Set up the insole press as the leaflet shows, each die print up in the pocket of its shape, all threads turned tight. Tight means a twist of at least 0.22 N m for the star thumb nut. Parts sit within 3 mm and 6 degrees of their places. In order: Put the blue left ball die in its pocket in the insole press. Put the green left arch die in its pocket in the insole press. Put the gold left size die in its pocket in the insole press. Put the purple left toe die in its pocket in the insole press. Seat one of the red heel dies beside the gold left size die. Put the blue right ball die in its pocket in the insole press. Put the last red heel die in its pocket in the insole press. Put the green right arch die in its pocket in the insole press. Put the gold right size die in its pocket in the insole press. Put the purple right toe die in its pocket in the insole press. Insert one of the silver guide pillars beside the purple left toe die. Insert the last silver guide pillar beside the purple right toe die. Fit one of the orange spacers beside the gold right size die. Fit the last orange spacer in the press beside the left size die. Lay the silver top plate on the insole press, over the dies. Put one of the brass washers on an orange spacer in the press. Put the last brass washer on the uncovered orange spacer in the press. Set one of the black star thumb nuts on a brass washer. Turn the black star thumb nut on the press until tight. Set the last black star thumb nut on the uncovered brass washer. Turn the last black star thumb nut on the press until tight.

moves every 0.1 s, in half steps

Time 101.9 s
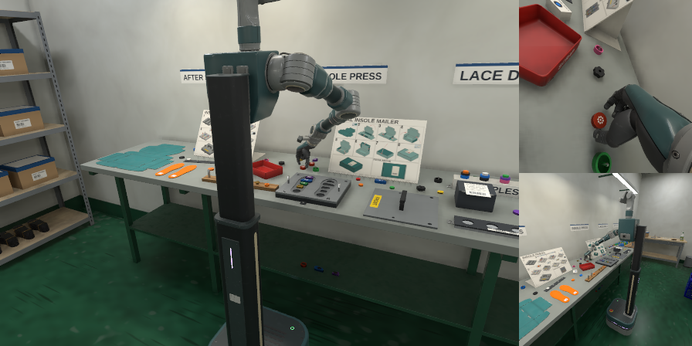C521 R551644655499600500448500585030t515516625i515578625m506544574r490541566l478539560e584554568

R497512497t500509500i500492500
Rt500511500i500488500
Rt500503500i500497500
Rt501508498i501493498m500500498r500500498l501500498
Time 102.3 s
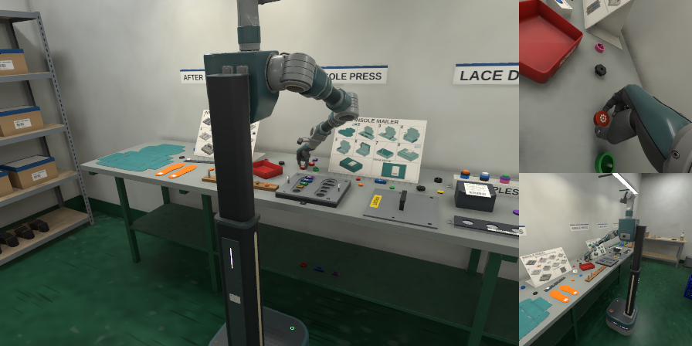C521 R551647655499600500448500585018t515524625i515570626m506544574r490541566l478539560e583555567

Rt501514496i502487496m500500497r500500497
R497496497t501517495i502484496r500500497l501500497
R497478495t501515496m500500497r500500497
R497454493500498500500t501515496m500500497r500500497l501500498
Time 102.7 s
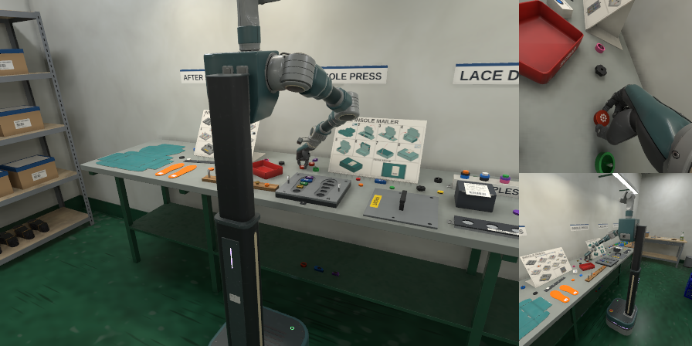C521 R551646654499600500448500585015t515526624i516569625m506544571r490540562l479539557e584554567

R497422487500496500500m500500497r500500497l500500498e541438493
R494402472500492500500m501500497r500500497l500500498
R489398446500484500500
R484414417498474500500m500500497r500501497l500501498
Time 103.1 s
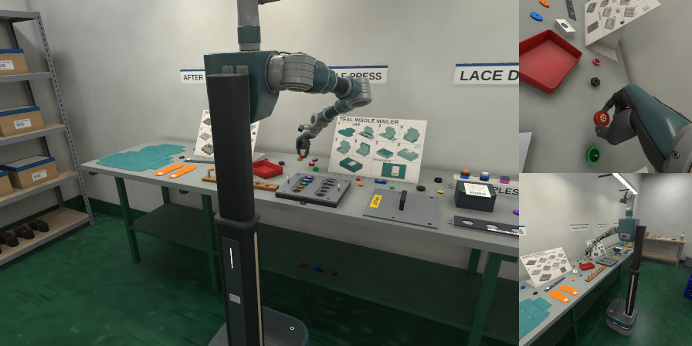C521 R550627649499600500442499582016t515526624i516569625m507544567r490540559l479539554e595540563

R480438393498466500500e555462438
R477462380500462500500m500500497l500501498e548476433
R475482374500460502500e543486427
R475494372498458502500m500501498r499501499l500501499
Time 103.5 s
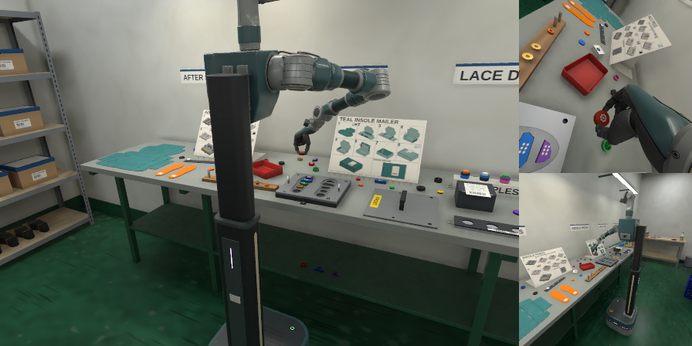C521 R546618625500600501423499564016t515526624i516569625m507544564r490541557l478541552e606533549

R475502372498458500500
R473508371498456500500
R471514371498454500500e517508442
R470516375498454502500e513504452
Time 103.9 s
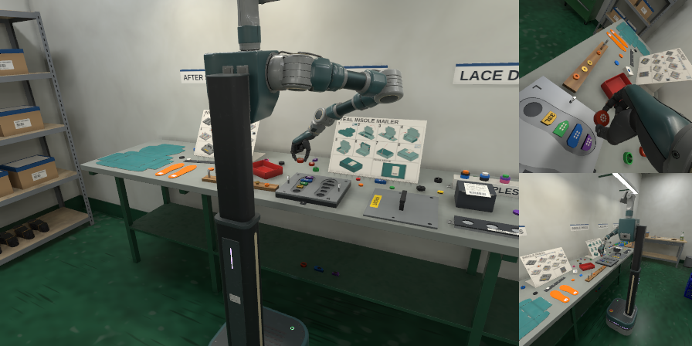C521 R542619599500600501407500537016t515526624i516569625m506545563r490542556l478541551e611534535

R467522378498452502500e509508459
R468530384500452500500e505514466
R473542408500460500500
R479552436498470500500
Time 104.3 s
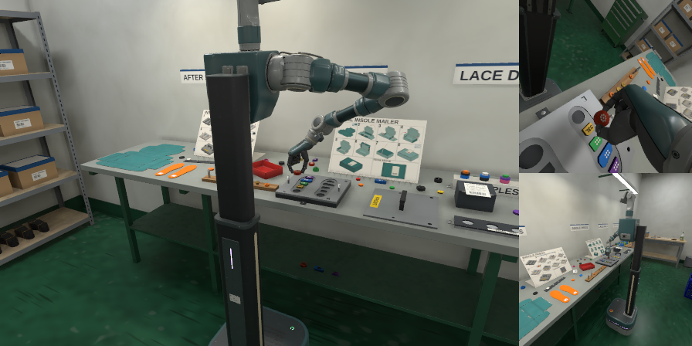C521 R536625576500600501400499506016t515526624i516569625m506545563r490542556l478541551e612536528

R488552463498480500500
R492548480500490500500
R496542491500496500500
R497536495
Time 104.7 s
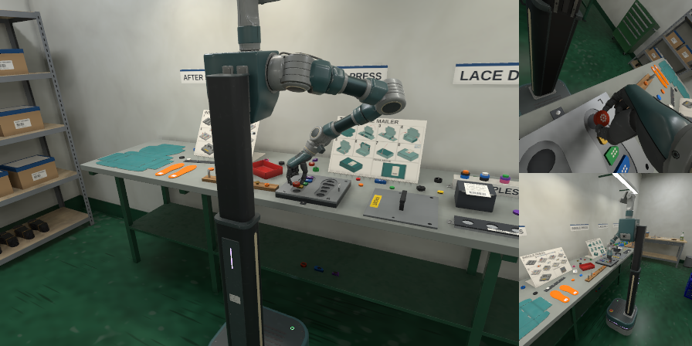C521 R534635570499600501400499496016t515526624i516569625m506545563r490542556l478541551e610542530

R497520497
hold
hold
hold
R498500500
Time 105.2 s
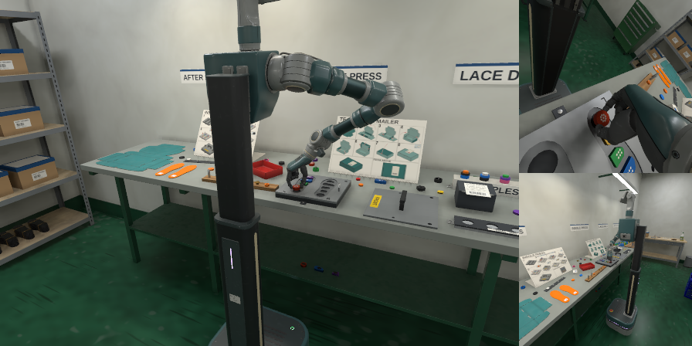C521 R534638570499600501400499496016t515526624i516569625m506545563r490542556l478541551e609544530

R500506500
R500510500500498498500
R498510500
R497508497
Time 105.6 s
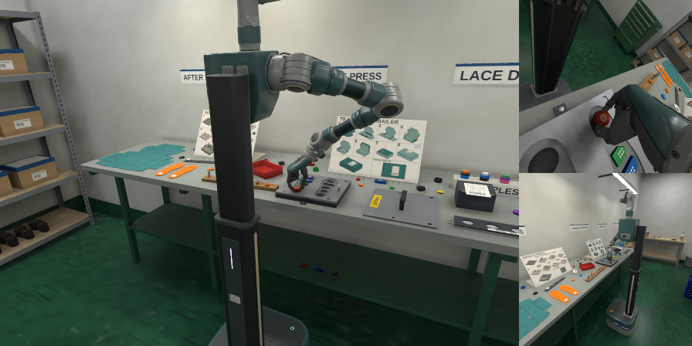C521 R534640570500600501400500495016t515526624i516569625m506545563r490542556l478541551e609545530

R497508497
R496508499
R498504500
hold
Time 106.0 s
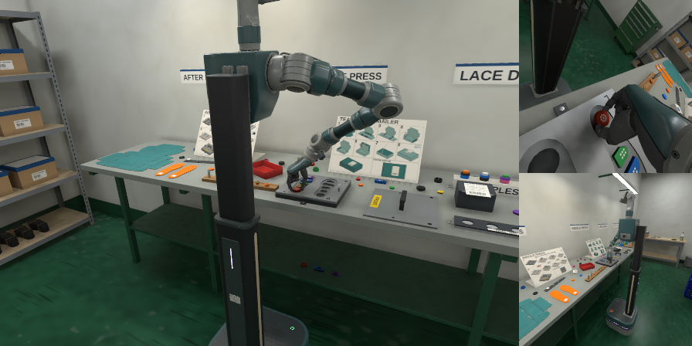C521 R534641570500600501400500495016t515526624i516569625m506545563r490542556l478541551e608545531

hold
hold
Rt501508498i500491498
Rt500501500i500499500
Rt500499500i500501500
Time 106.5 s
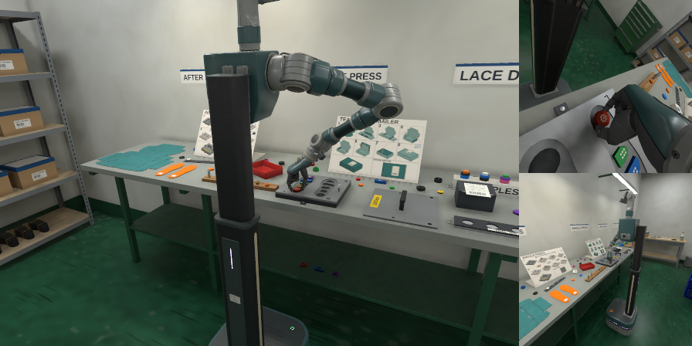C521 R534641570500600501400500495018t515525624i515570625m506545563r490542556l478541551e608545530

Rt500499500i501502500
Rt500498500i500502500
hold
R498490500500502500500e504488499
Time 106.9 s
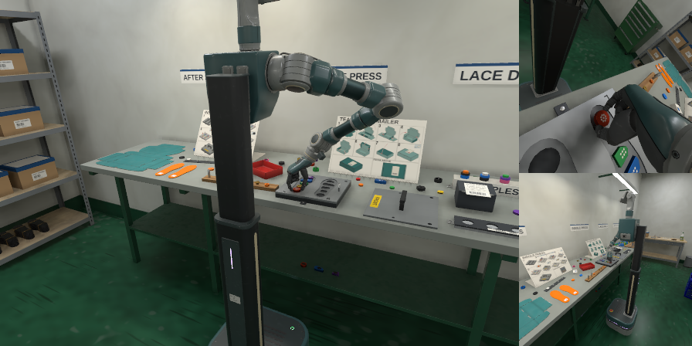C521 R534641570500600501400500495018t515525624i516571625m506545563r490542556l478541551e608545530

R503470503500506500500t500497500i500502500
R524454511500518500500m500500501
R560448525500538500500t500498500m500499505r500499502l500499504
R593456535500558500500i500499500m500499506r500499506l500499503
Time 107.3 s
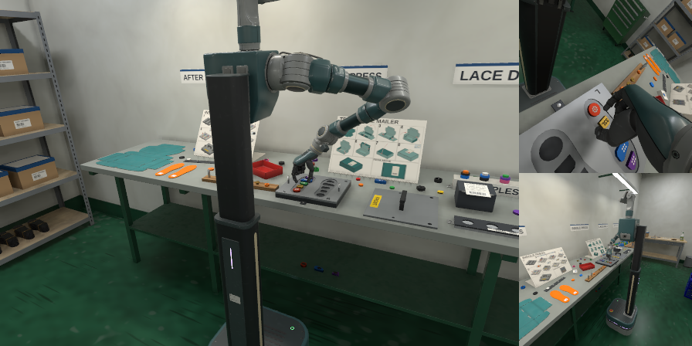C521 R544632574500600500401500515022t515522624i516573625m506544566r490541558l478541553e611539524

R615472535500570500500m500500506r500499505l501497504
R626488534500576500500m500500506l501498503e509468422
R628498532500578500500m500499505r500500502l501499503
R629500530500576498500r500500502
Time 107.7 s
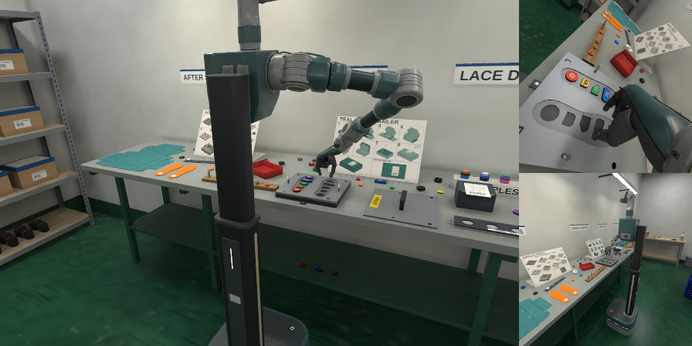C521 R571630581499600500424500565021t515521624i516572625m506543573r490541563l479539557e614532508

R627500528500574498500m500500502r500500502l501500502
R629496530500572498500r500500502
R628494532500572500500r500500502e502484492
R626494534500572498500l500501501
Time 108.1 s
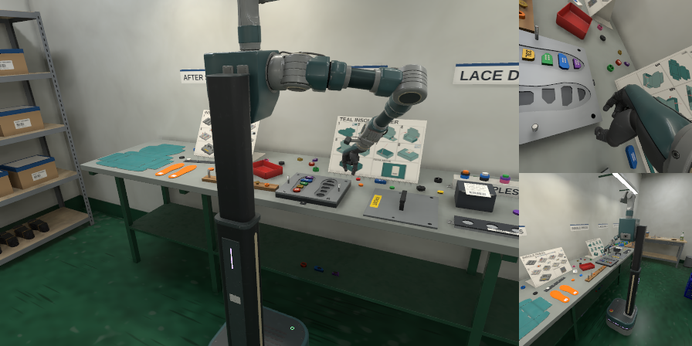C521 R599629587499600499467500594022t515521624i516572625m506544574r490540565l479538559e613529502

R621496535500570498500
R613498535502568498500e500512510
R603504533500568498500e496530507
R592512526500566498500e495538513
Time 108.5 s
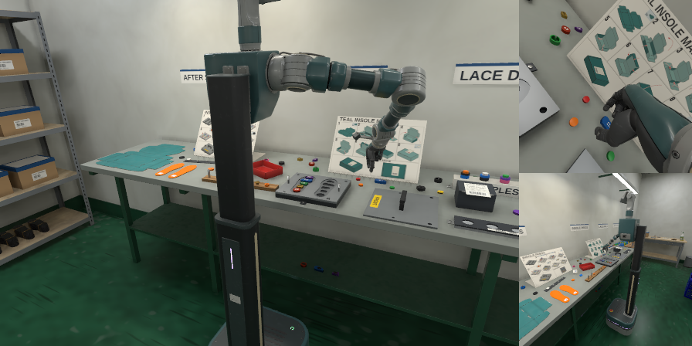C521 R623630594499600500517500599022t515521624i516572625m506544574r490541566l479539560e614531504

R577518523500560498500e494540519
R557524519500548498500
R534530514500534498500
R517528508500520498500
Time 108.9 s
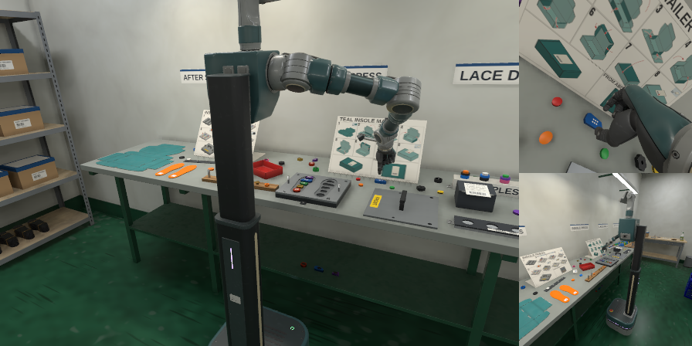C521 R634636598499600501547500588022t515521624i516572625m506544574r490541566l479539560e612538508

R505516503
R498504500
hold
hold
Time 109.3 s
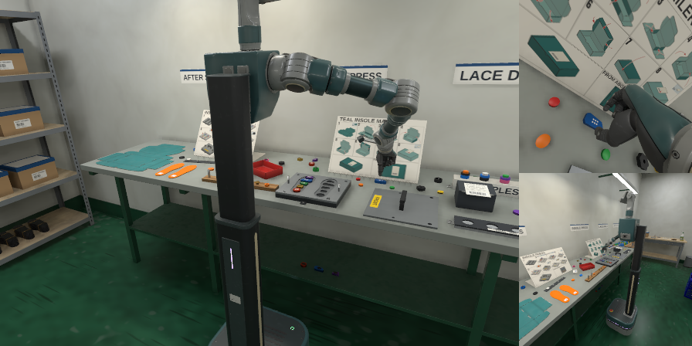C521 R635637598499600501548500588022t515521624i516572625m506544574r490541566l479539560e612540509

R496514499
R496528499498498500500
R496534499
R496532499
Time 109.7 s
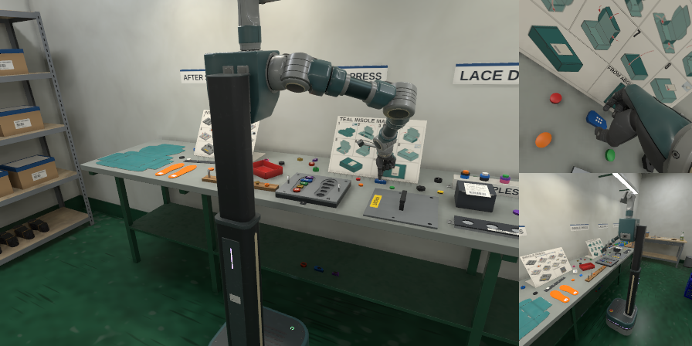C521 R635643598499600500547501588022t515521624i516572625m506544574r490541566l479539560e611542511

R496528499
R494524499t500502500i499499500
R496512499t500507500i499494500
Rt500511500i500490500
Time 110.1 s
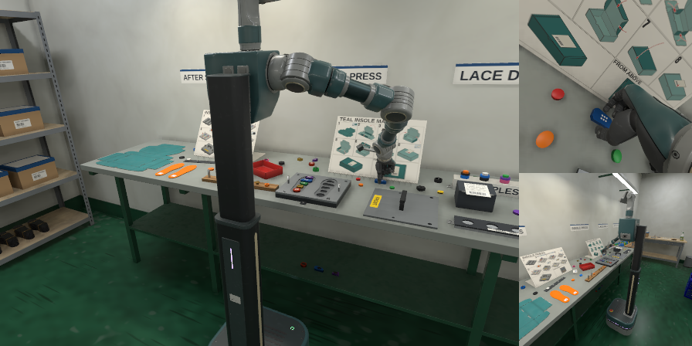C521 R635647598499600500547501588016t515526624i515569625m506544574r490541566l479539560e610546513

R496498499t500505500i500494500
Rt501504499i501496499m500500499l500500499
Rt501509497i501491497m500500497r500500497l500500497
Rt502515495i503485495
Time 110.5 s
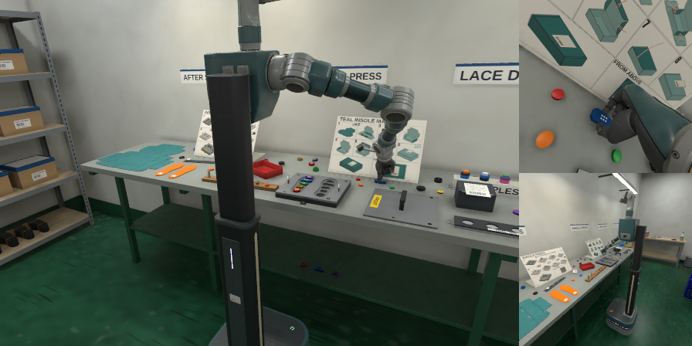C521 R635647598499600500547501588010t515530624i515564625m506544572r490541564l478539558e610546513

Ri502486496m500500497r500500497l501501497
R496494499t501514496i502486496m500500497r500500497l501501498
R494476499m500500497l501501498
R489452495m500500497r500500497l500500498
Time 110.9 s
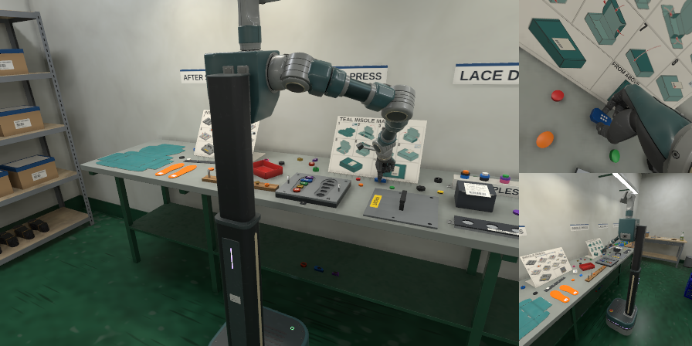C521 R634644598499600500547500588009t515530623i516564625m507544569r490541561l479540555e611545512

R472424488m500500497l500500498
R449406479m500500497r500501497l500500498
R415418475
R387444475500498500500m500500497r500501498l500501498e501474459
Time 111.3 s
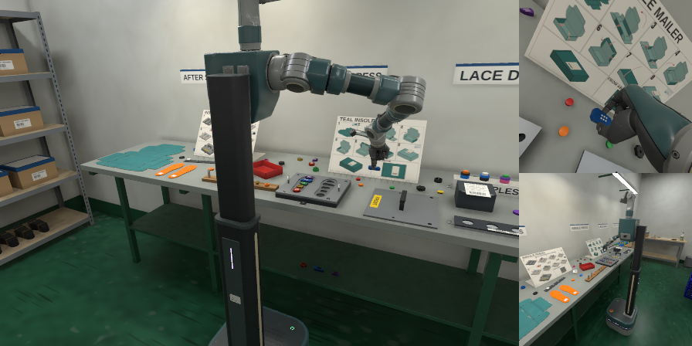C521 R622627594500600500547500588009t515530623i516564625m507544565r490541558l478540552e612537501

R369472480500496502500
R367490483500494502500
R365504483500494502500t502514496m500501499r500501499
R367510479500494500500
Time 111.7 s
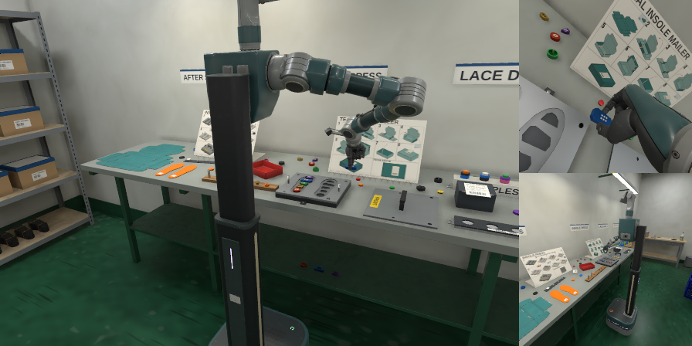C521 R598625591500600501545500590009t515530623i516564625m507544563r490542557l478541551e611538498

R380520476500498500500
R397530475500502500500
R423540479e489540520
R442544483500504500500
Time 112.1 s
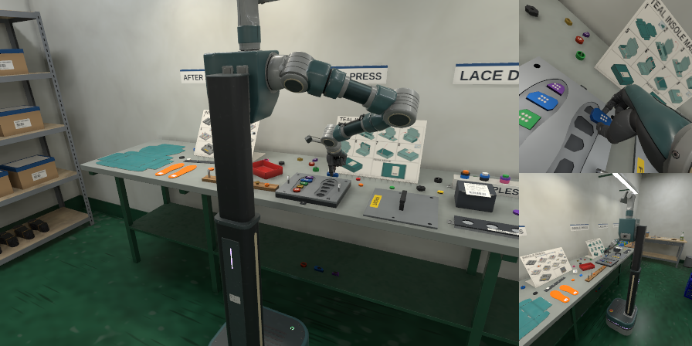C521 R575632586500600501545499589009t515530623i516564625m507545563r490542556l478541551e609546502

R464542488
R477536491
R489520495
hold
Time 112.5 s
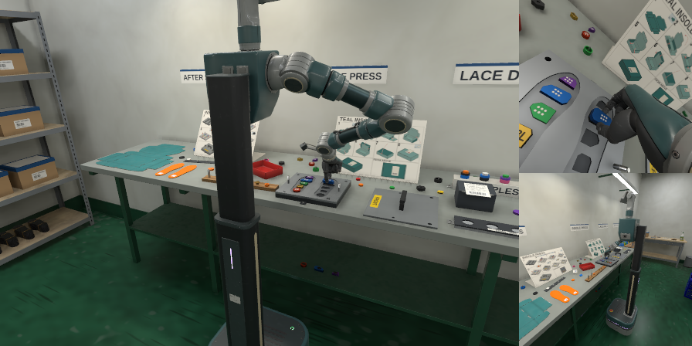C521 R571638585500600501546499589009t515530623i516564625m507545563r490542556l478541551e607552504

hold
R498500500500502500500
R498504498500504500500
R497508497502506498500
R497510497
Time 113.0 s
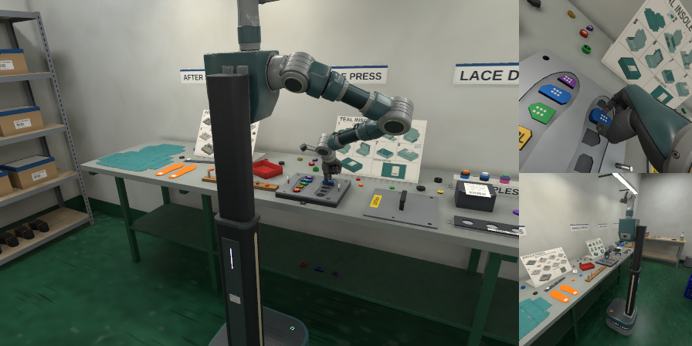C521 R571639584500600502549498587009t515530623i516564625m507545563r490542556l478541551e607553504

R498508498
R498508500
R498508500
R498506500
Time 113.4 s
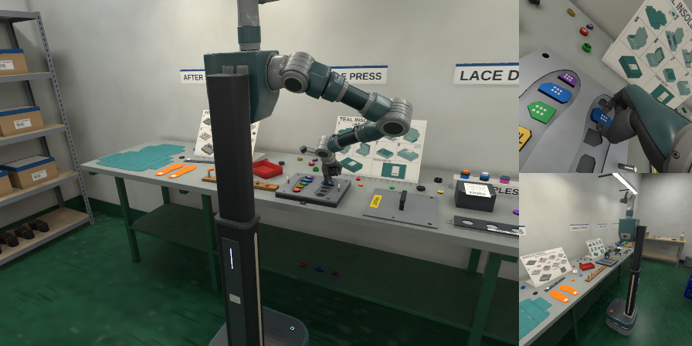C521 R572641584500600502549498587009t515530623i515564625m507545563r490542556l478541551e606554504

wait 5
R497502497
hold
hold
R498498500
hold
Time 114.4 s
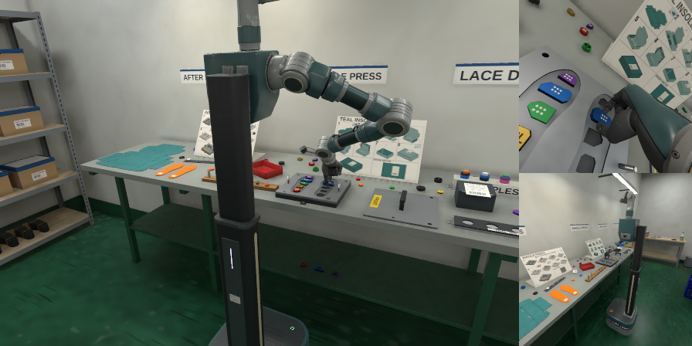C521 R572641584500600502549498587009t515531623i515564625m507545563r490542556l478541551e606554504

hold
hold
Rt501511497i502487496
Rt501505499i501495499
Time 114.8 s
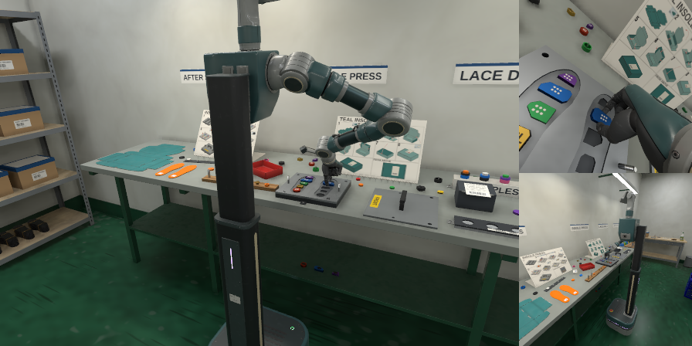C521 R572641584500600502549498587010t515530624i516564625m507545563r490542556l478541551e606554504

Rt500499500i500501500
Ri500501500
R496500499t500499500i500501500
hold
R498498500t500499500i500501500
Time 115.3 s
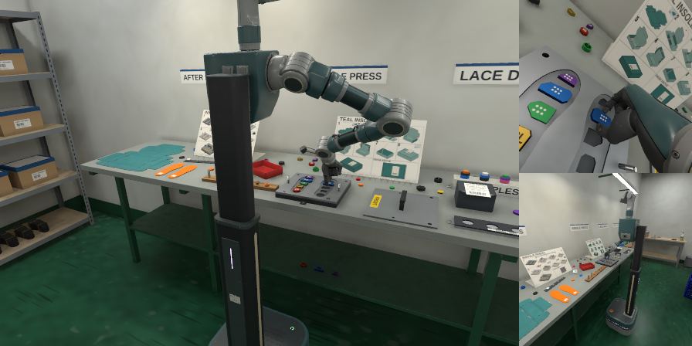C521 R572641584500600502549498587012t515529624i515567625m507545563r490542556l478541551e606554504

R497484503t500491500i500508500m500499503r500499502l500499501
R497466512t500487500i500511500m500499507r500497503l501497503
R497452540500498500500t500490500i500508500m500498507r500499506l501498505
R495446577500496500500m500500506r500499504l500499503
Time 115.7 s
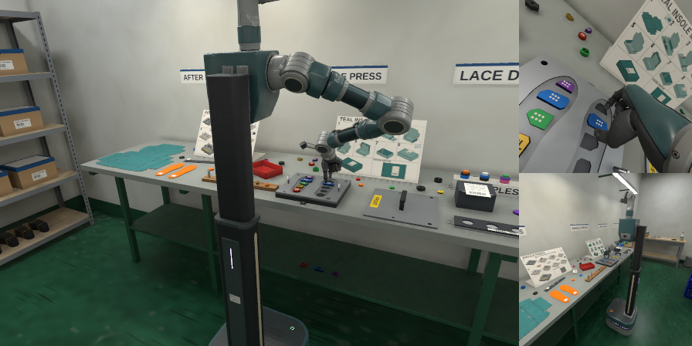C521 R572637586500600502549498587026t515519624i515576625m507544568r490540559l479539553e607553505

R489454606m500500505r500500503l500500502
R482468621r500500502l500500502e489514598
R476482626t500500501r500500502e480518608
R475488625r500500502l501500502e472518609
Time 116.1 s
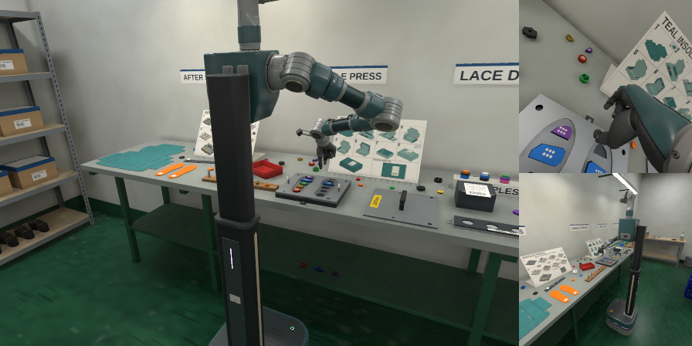C521 R569628612500600502547499588029t515516624i515577625m507543574r490540563l478539557e605556525

R477496624498500500500r500500502
R483498625l500500502
R489502627r500500501
R493506625e446500597
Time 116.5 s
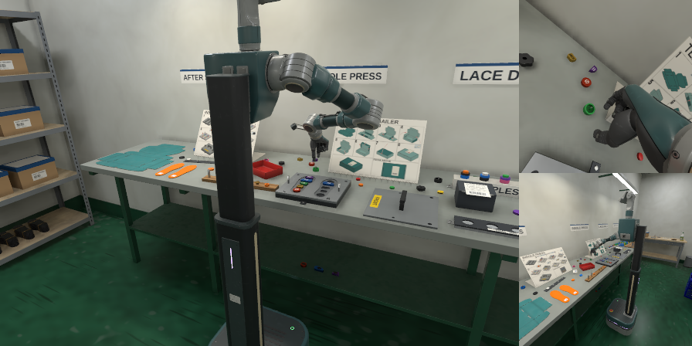C521 R566629639499600500547501588029t515516625i515577625m507543574r490540565l478539559e596559547

R495510616
R496512602
R494518583
R494520566502502500500
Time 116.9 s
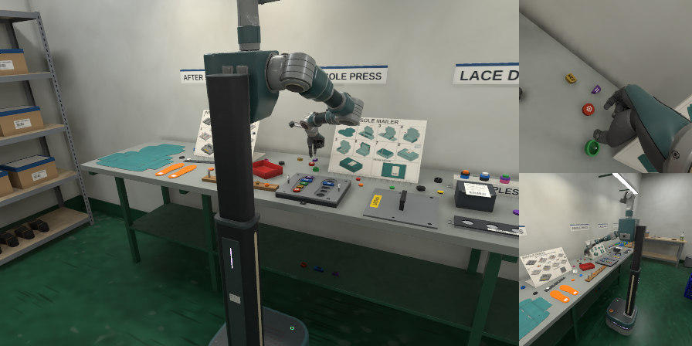C521 R565632661499600499547501588029t515516625i515577625m507543574r490540566l478539560e584559564

R494526546
R496528528
R495520511
hold
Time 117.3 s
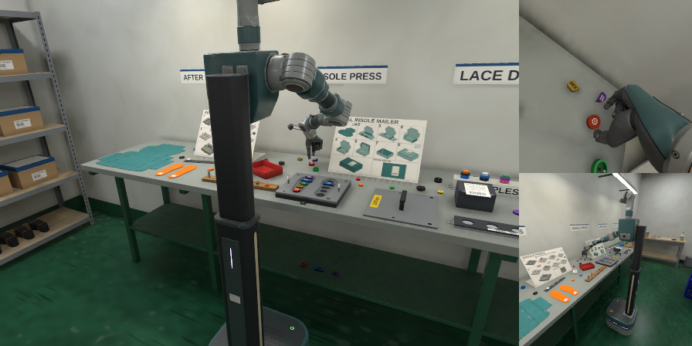C521 R564637668498600499548501588029t515516625i515577625m507543574r490540566l478539560e576561570

R498500500
hold
hold
R496512499
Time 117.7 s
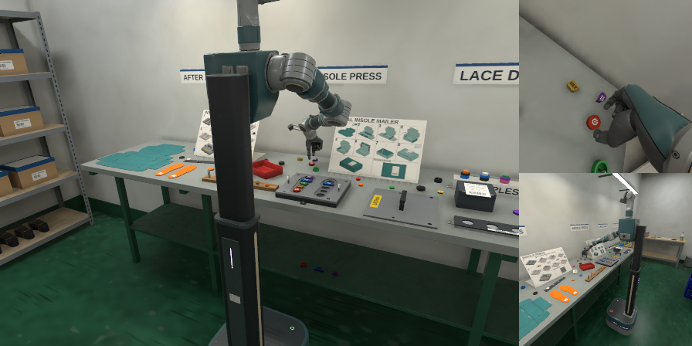C521 R564637668499600500548501588029t515516625i515577625m507543574r490540566l478539560e576561570

R498526498
R498534498
R500534498
R498530498
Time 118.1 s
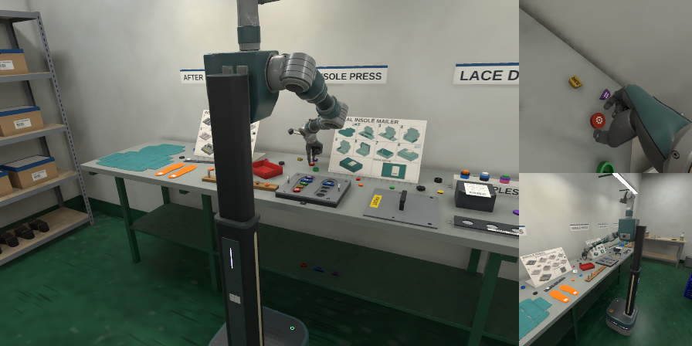C521 R565643668499600500548501588029t515516625i515577625m507543574r490540566l478539560e572564571

R498522498t500503500i500498500
R498512498t500509500i500492500
Rt500511500i500489500
Rt500505499i500496500
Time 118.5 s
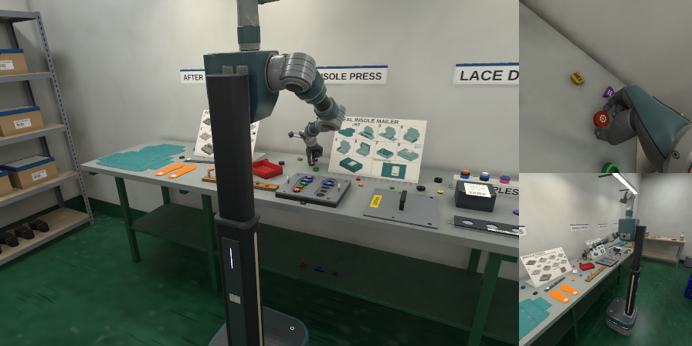C521 R565647668499600500548501588018t515524625i515570625m507543574r490540566l478539560e570565571

R496498499t501510497i501491498m500500498r500501498l501501498
Rt502516496i502485496m500500497r500500497
R497494497t501516496i502484496m500500497l501500497e501492506
R497476495t501516496i502484496m500500497r500500497l500500498
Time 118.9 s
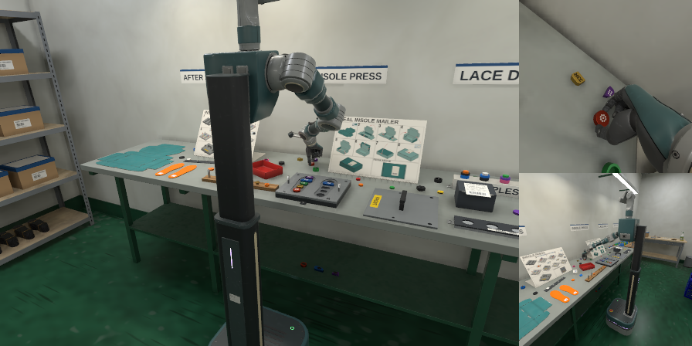C521 R564647668499600500548501588016t515526624i516569625m507543571r491540563l479540557e571564571

R497454487500496498500i502484496m500500497l500500498
R493436459500484500500m500500497r500500497l500500498
R490426426500472500500m500500497r499500497l501501498
R489440393498462500500e602468416
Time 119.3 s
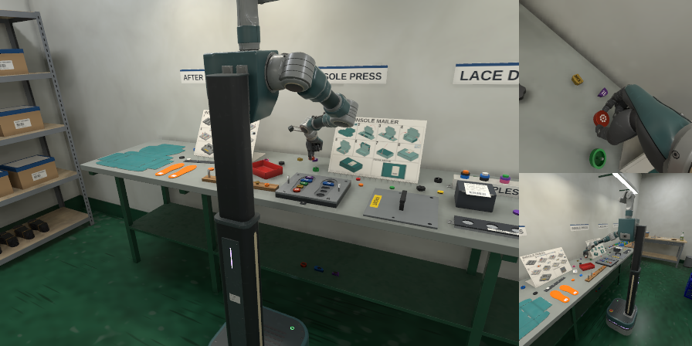C521 R564635661499600500539500592016t515526624i516569625m507543567r490540560l479540554e584560563

R487462374498454500500m500500497r500501497l500501498e595466404
R486478366498450502500e584466398
R487484364498448502500e572462395
R491486365498446502500m500501498r499501499l500501498e562456397
